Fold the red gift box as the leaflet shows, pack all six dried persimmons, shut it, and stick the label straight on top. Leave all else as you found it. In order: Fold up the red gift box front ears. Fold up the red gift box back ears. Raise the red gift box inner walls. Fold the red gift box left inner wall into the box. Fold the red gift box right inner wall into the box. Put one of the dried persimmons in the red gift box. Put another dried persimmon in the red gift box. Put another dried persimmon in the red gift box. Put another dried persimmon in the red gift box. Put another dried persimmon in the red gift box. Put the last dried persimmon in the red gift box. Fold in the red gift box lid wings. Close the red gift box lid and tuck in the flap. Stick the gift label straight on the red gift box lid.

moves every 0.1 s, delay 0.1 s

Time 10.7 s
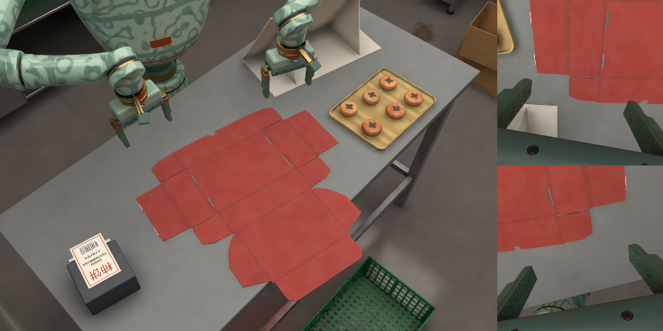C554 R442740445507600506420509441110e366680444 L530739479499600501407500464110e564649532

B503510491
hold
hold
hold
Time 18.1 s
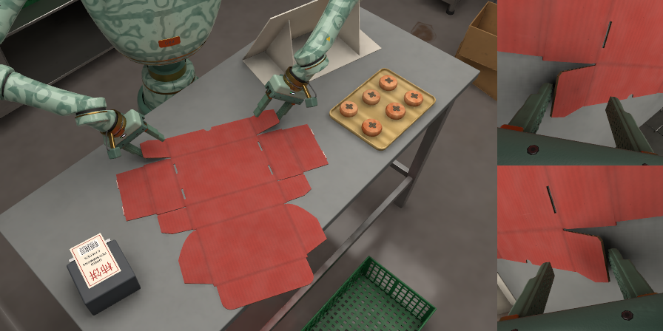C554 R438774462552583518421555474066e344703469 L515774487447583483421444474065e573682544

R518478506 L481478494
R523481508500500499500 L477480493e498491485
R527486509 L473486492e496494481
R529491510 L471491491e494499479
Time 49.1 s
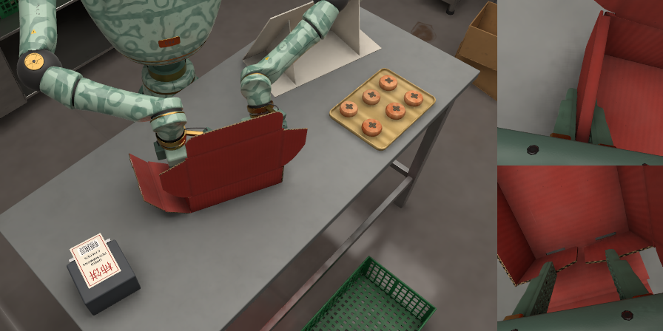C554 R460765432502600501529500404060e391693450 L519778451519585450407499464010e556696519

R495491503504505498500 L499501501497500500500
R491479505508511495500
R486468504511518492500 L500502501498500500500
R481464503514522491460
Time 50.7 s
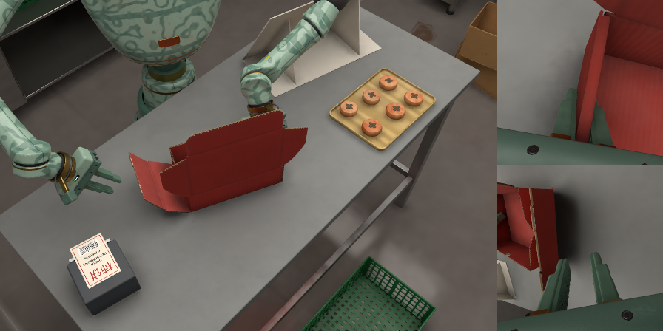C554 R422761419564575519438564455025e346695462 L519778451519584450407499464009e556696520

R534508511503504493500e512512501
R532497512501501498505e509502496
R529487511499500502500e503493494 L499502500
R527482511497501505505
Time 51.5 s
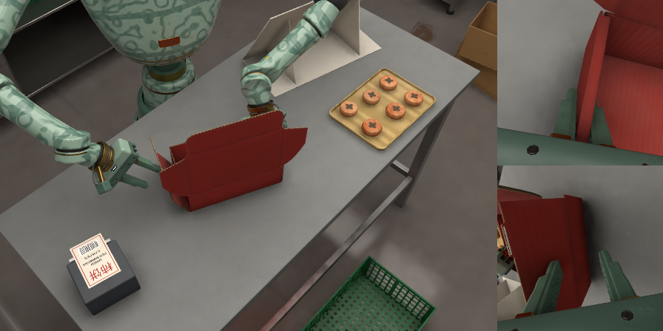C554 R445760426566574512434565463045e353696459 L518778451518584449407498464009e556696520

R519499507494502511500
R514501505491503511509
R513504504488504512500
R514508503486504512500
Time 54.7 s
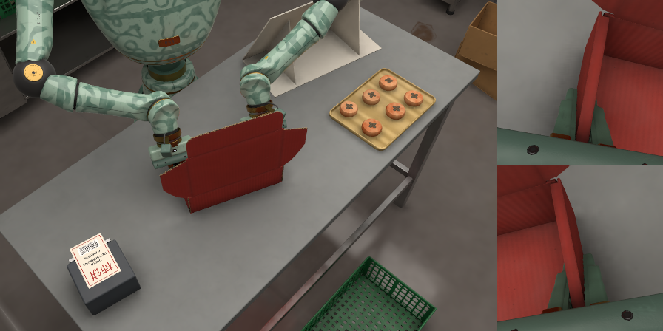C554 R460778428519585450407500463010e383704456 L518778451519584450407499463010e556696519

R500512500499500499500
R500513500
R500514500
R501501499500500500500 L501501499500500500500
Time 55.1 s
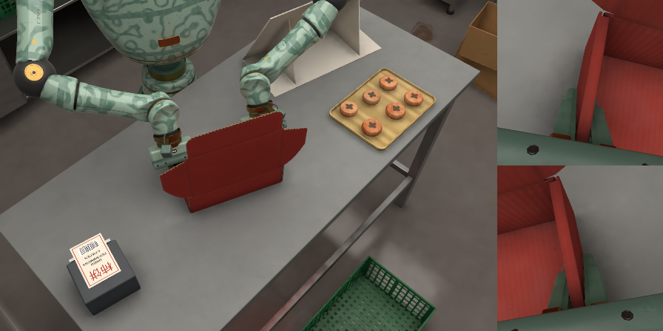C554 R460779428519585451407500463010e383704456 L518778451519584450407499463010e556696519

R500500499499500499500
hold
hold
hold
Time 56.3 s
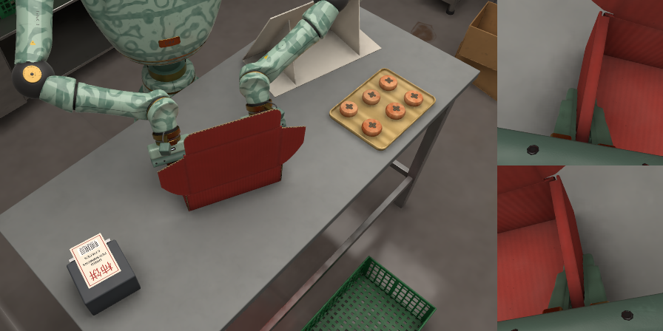C554 R459779430519585451406500465009e382705456 L517778453519584449406500465009e556696520

R488501519498503499500 L489500514500502501500
R490501515e492504504 L491500511
R494501510 L494500507500501501500
R497501504498501499500
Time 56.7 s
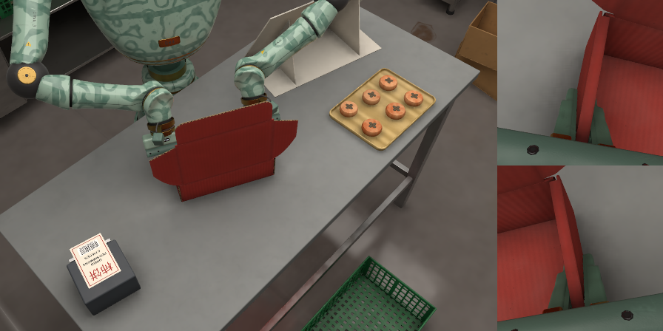C554 R454778437517585450405500467009e378707458 L514778458517584449405499468009e557698522

hold
hold
R500501500498500500523 L499500501500499501523
R500500500 L499499501
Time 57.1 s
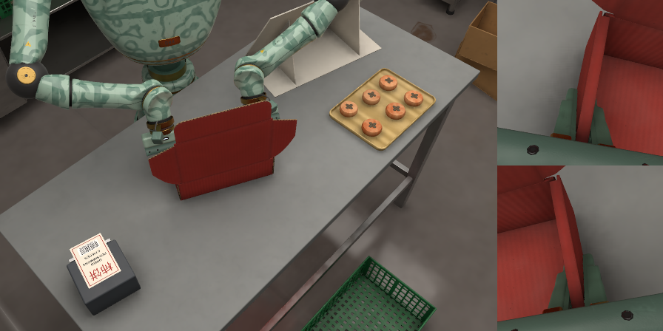C554 R454778438517585450405500468009e377707458 L513778458517584449405499468010e557698522

R500499500 L499499501500500500500
R499497500 L500497500
R499487500 L500486500500500500500
R500474500498500499500 L500472500501499500500e508484498
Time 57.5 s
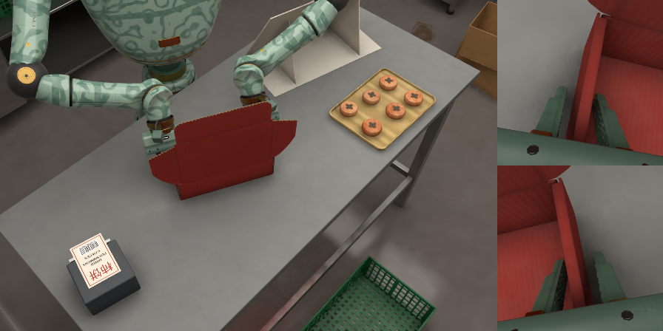C554 R454778438517584449405500468032e377707458 L513777458517584449405499468032e557698522

R500461502499500500500 L500456502502499500500e511475497
R499454502501499501513 L504449505504499501540e515470501
R497453499503494501500 L521459515507498503540e522469516
R495458495503487502500 L540476526509496504529e528471534
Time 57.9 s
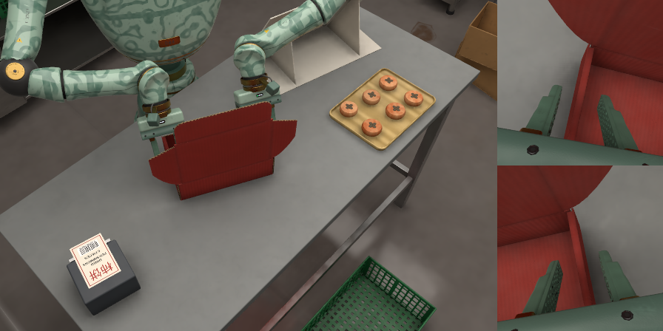C554 R454761439518585450406500466045e374702455 L514759460516586452406499467059e562689522

R493470491501481502500 L553492534510495504500e527476545
R492480488500477502500 L558502537511494505500
R491487487500475501500 L559507537511494505500
R491487487500474501500 L560508537510493505500
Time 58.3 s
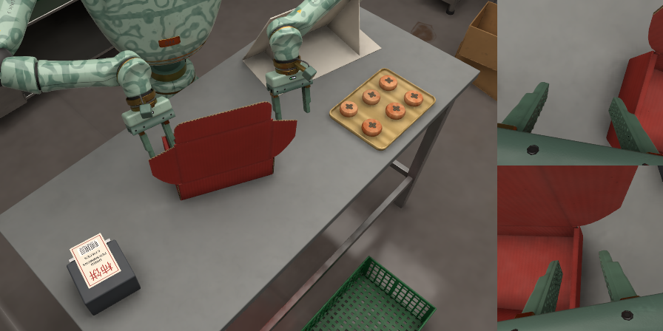C554 R451750435529586458419498441045e365691452 L536756474513593466409498460073e573678539

R490488488501474501500 L559508537510493505500
R490488488501474502500 L558507537511494505500
R490488487500475501500 L555506535510495504500
R490488488500474501500 L551506531509495503500
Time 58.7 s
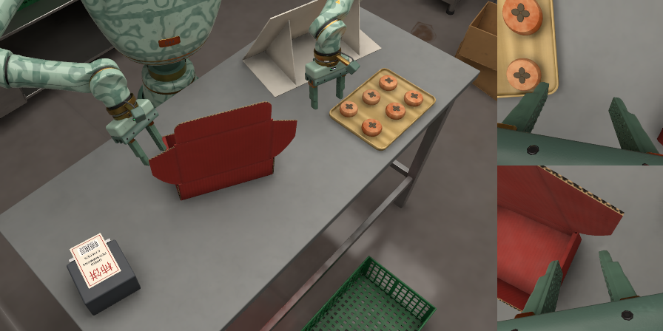C554 R447745429541587472446498416045e355683452 L561760489508598481413498451073e577673558

R489488488500474501500 L540505525507496503500
R489488488500474501500 L528503519505497502500
R489488488500475501500 L514501510503498501500
R489488488500475502500 L505500504
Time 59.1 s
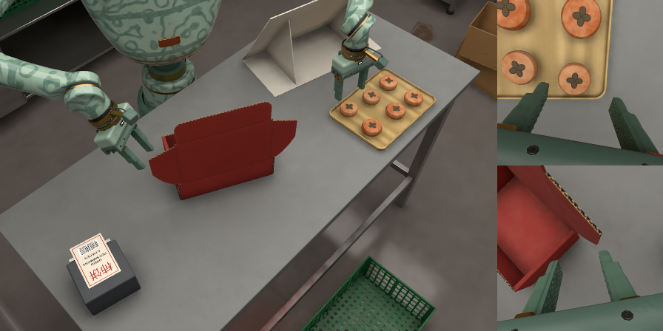C554 R442740424547587489480498402045e350677453 L576761498505599490415499447073e577671566

R489488489500475501500
R490488490500475501500
R491490492500479501500
R493493494500485501500
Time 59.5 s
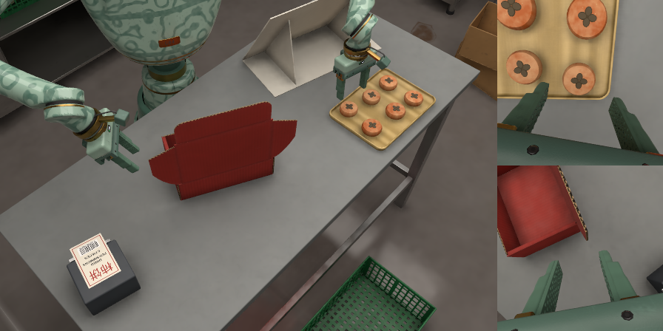C554 R438735419547588506515498401045e350675453 L576761498505599491416499446073e577671566

R496497497500492500500
hold
hold
hold
hold
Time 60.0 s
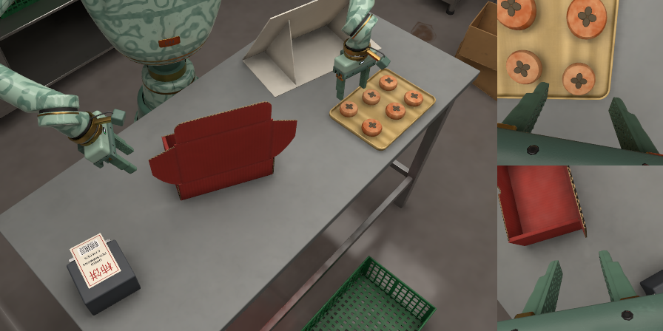C554 R437734418546588510525498403045e352675452 L576761498505599491416499446073e577671566

hold
R499500500
Re500496499 L499500501
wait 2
L500499500
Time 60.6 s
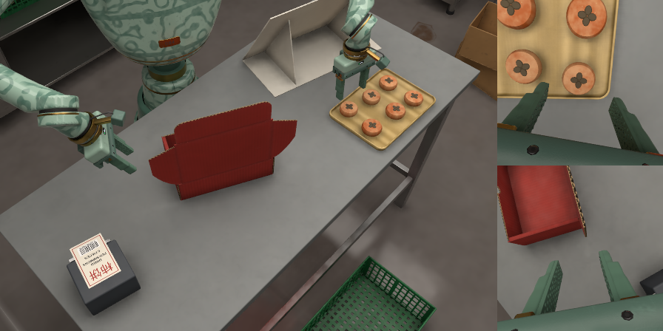C554 R437734418546588510525498403045e352674452 L576762499505599491416499446073e577671566

L500502500
L500515500
L500529500e500506486
L499534500e499510483
L500530500500500500496
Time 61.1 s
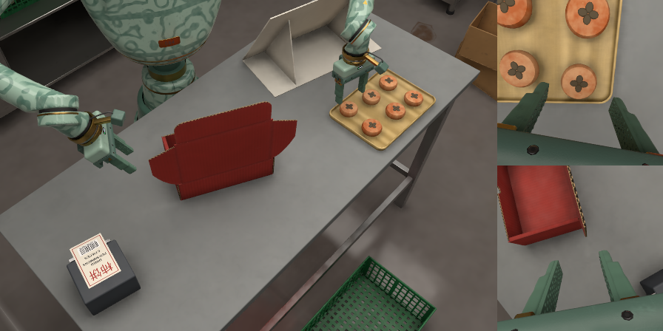C554 R436734418546588510525498403045e352674452 L576768499505599491416499446073e577672563

L499522501
L500513501500500500496
L500506500500500500496
L500503500500500499496
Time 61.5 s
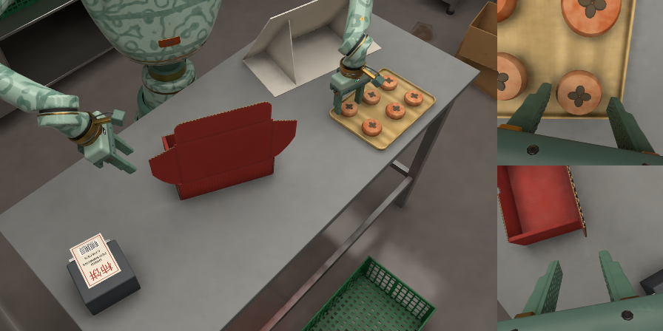C554 R436734418546588510525498403045e352674452 L576778498505600491416499446067e576676558

L500500500499500500496
L499500501500500500496
L500499501500500500496
L500500500500500500496
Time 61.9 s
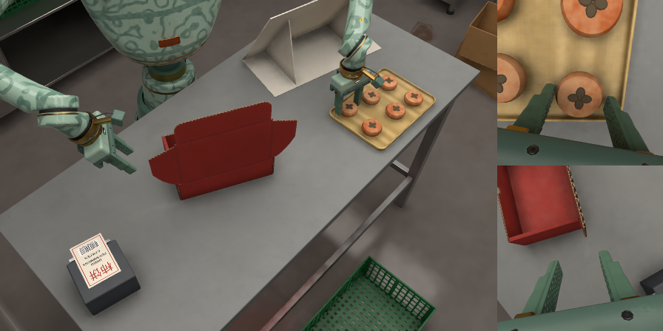C554 R436734418546588510525498403045e352674452 L576778498505599491416499446059e576677558

L500499500500500500496
L499500500500500500496
L500499500500500500496
hold
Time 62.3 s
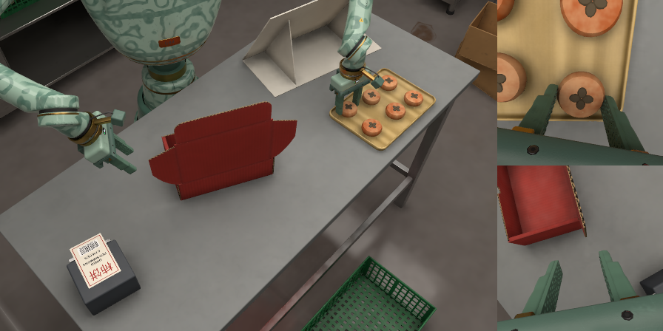C554 R437734418546588510525498403045e352674452 L576778498505599491416500446052e576677558

L500500501500500500496
L500497501500500500505
L499484500
L497470497
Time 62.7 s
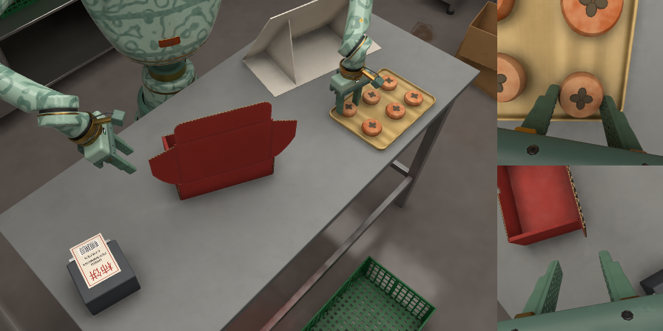C554 R437734418546588510525498403045e352674452 L576778499505600491416500446050e576676558

L484460488499502500505
L469459477498505499500
L456467465498507499500
L448478457498508499500e497501460
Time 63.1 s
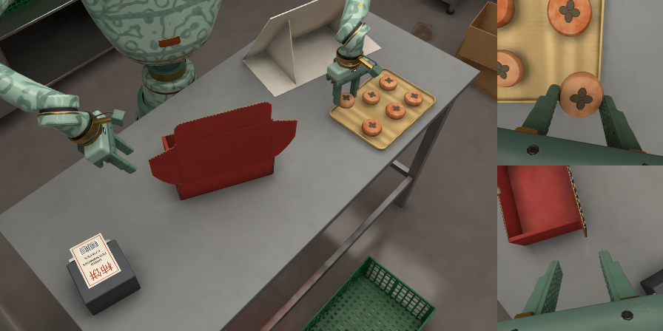C554 R437734418546588510525498403045e352674452 L570764494505599489414499449049e577672561

L443484454497508499500e494502451
L442485454497508499500
L442485456497508499500
L441485458497507499500
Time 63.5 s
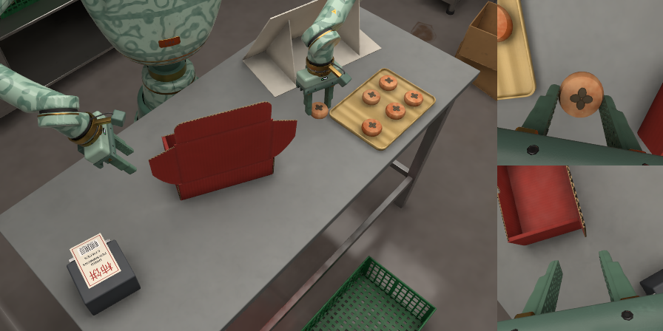C554 R437734418546588510525498403045e352674452 L547756475506599486409499459049e574673542

L438489462498506499500
L435492466498504500500
L433495471
L432497475499501500500
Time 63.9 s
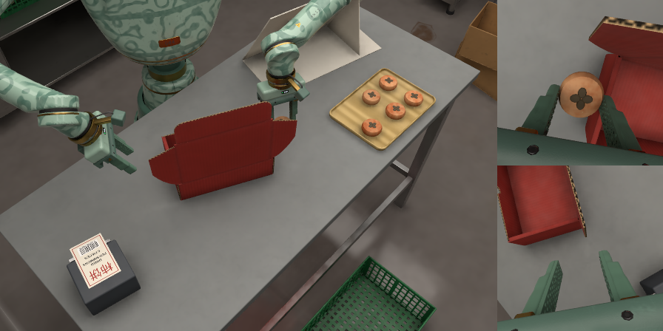C554 R437734418546588510525498403045e352674452 L522751459506598483406500467049e564675520

L431499476e454501451
L430499477
L430499477
L433501478
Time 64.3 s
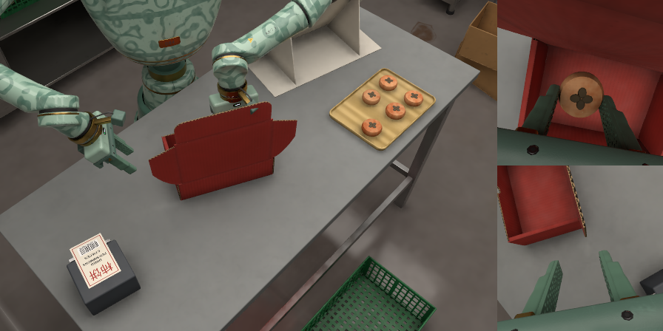C554 R436734418546588510525498403045e352674452 L493751448506598482405500467049e545676499

R500500501 L445516482
L460533487
L480544494
L494545498
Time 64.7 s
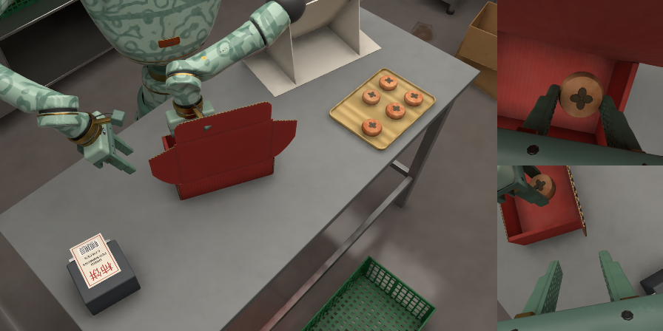C554 R436734418546588510525498403045e352674452 L470758441507598482405500468049e523682489

L501541500
L502535501
L502524501
L502515501500500500510
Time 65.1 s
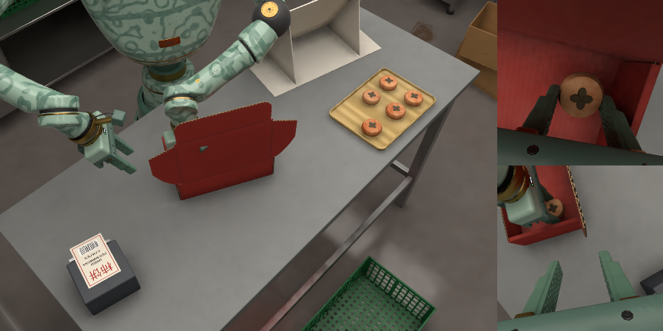C554 R437734418546588510525498403045e352674452 L467775440506598482405500468049e517693491

L502507501
hold
hold
hold
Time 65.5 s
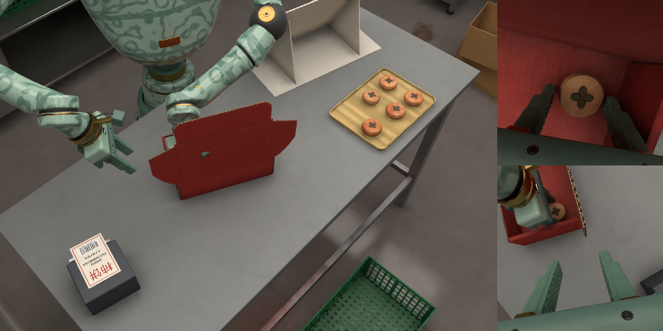C554 R436734418546588510525498403045e352674452 L468779440506598482405500468059e516695492

hold
L500485500
L500468500
L502449501e517468493
L508442504e523461494
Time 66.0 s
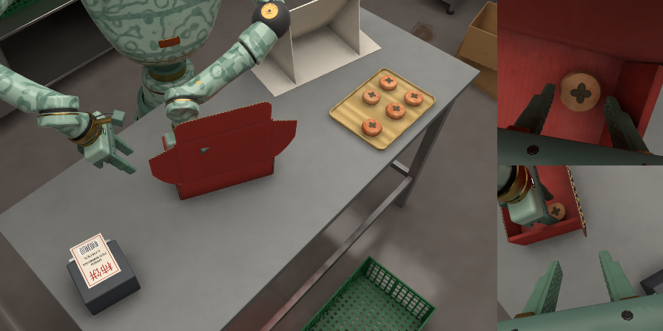C554 R436734418546588510525498403045e352674452 L468772440506598482405500468059e518692491

L529453512
L551473521
L566489526
L570497528
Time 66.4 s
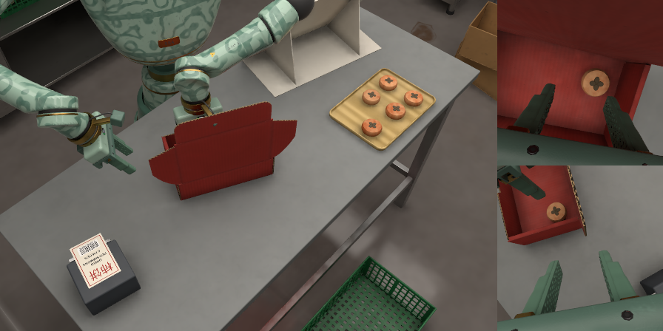C554 R436734418546588510525498403045e352674452 L479754444506598481405500468059e534679493

L571500529
L570500530
L570501530
L571501530
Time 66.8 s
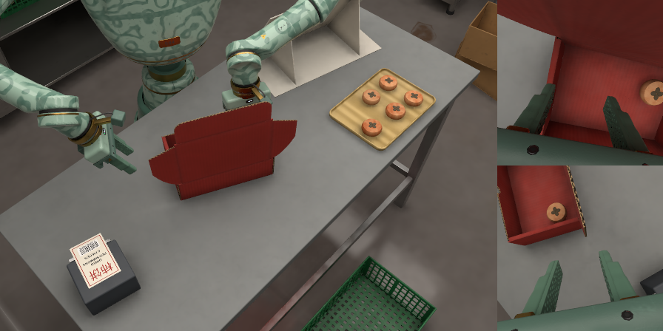C554 R436734418546588510525498403045e352674452 L507753456505598481405499468059e557676510

L572501530
L571501529501499500514
L570503526501498500500
L571505523502496500500e513492542
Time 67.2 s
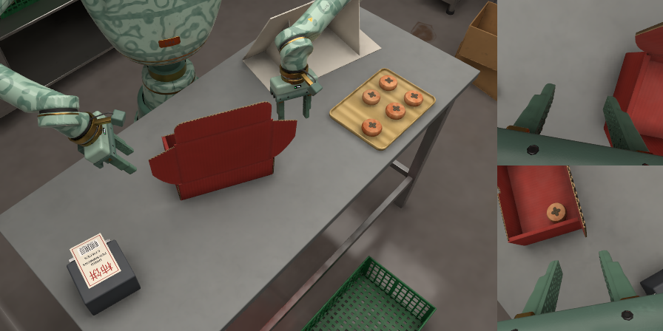C554 R437734418546588510525498403045e352674452 L537754468505598482405499467061e572674534

L572509520503493501500e508493531
L572511516504491501500
L569512514504490501500
L563511512503491501500
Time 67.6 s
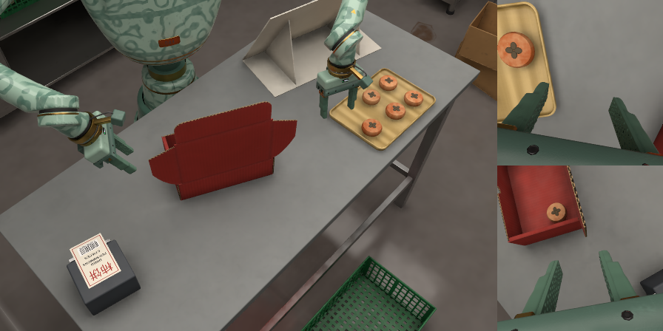C554 R436734418546588510525498403045e352674452 L567757476505599486409499459073e576672548

L550509511502493501500
L536506508502495500500
L519502503
hold
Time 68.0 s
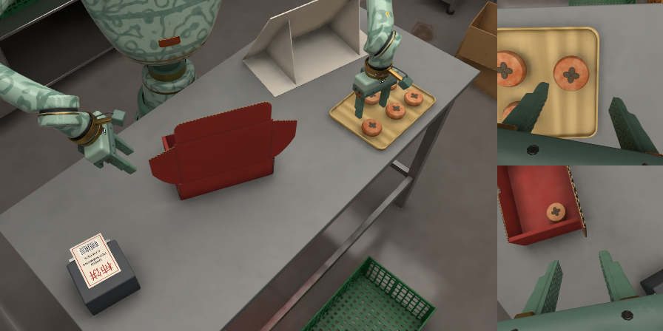C554 R437734418546588510525498403045e352674452 L588761480504599490414499450073e576674549

L500500500
hold
L499502501
L500515500
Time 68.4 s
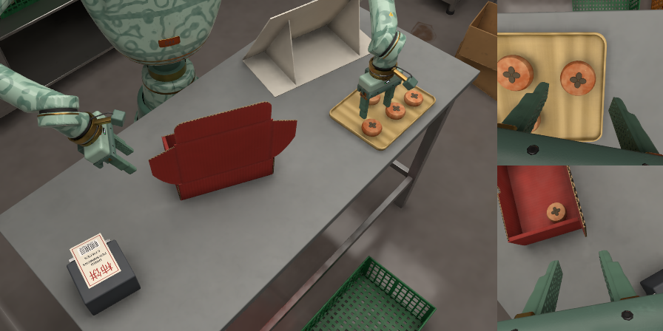C554 R436734418546588510525498403045e352674452 L590762480505599491414500449073e575674549

L500529500
L500534500
L500531500500499500496
L500522500
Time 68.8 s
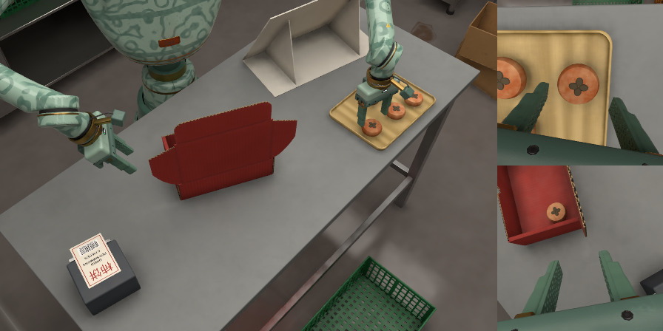C554 R437734418546588510525498403045e352674452 L590771480505599491414500449073e574679545

L500513500499500500496
L500506501
L500502500500500500496
hold
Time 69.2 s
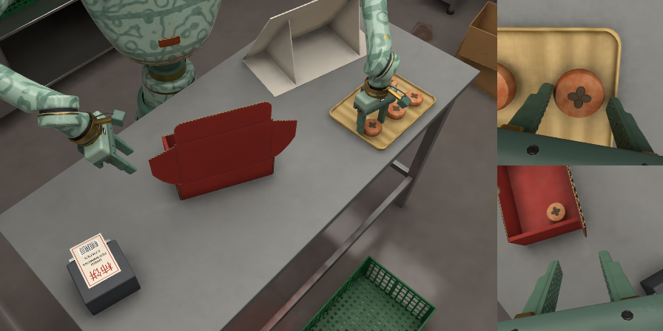C554 R437734418546588510525498403045e352674452 L590778481505599491414499449065e573682543

L500499500500500500496
hold
L500500501500500500496
hold
